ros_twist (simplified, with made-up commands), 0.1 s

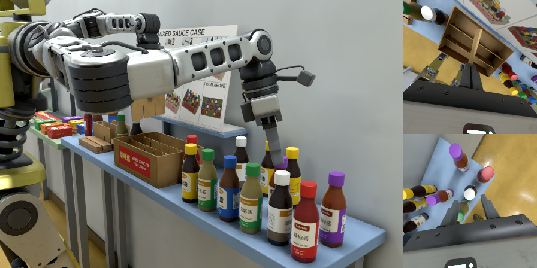R 336 -578 187, 18 -19 -97, -71 -70 0, 50. L 376 -32 247, -1 1 -100, 32 -95 -1, 2. Base. Camera -213 -1031 390, 61 76 -23, 78 -62 0

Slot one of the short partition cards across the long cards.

right_twist: {linear: {x: 0.000, y: 0.000, z: 0.000}, angular: {x: 0.00, y: 0.00, z: 0.00}}
right_gripper: {position: 0.050}
left_twist: {linear: {x: 0.026, y: -0.215, z: -0.078}, angular: {x: -0.01, y: -0.01, z: -0.57}}
left_gripper: {position: 0.000}
cmd_vel: {linear: {x: 0.000, y: 0.000}, angular: {z: 0.00}}
